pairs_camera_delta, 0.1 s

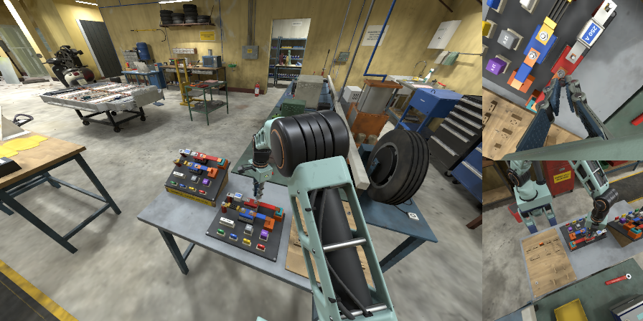R 78 160 763, 0 81 59, -48 -52 71, 12. Base. Camera 691, 0 -81 -59

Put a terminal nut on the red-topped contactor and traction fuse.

position x=-35 y=-2 z=+8 rotation rx=+0.0 ry=-12.1 rz=-8.2 grip=-12 | base forward=+0 left=+0 turn_left=+0.0
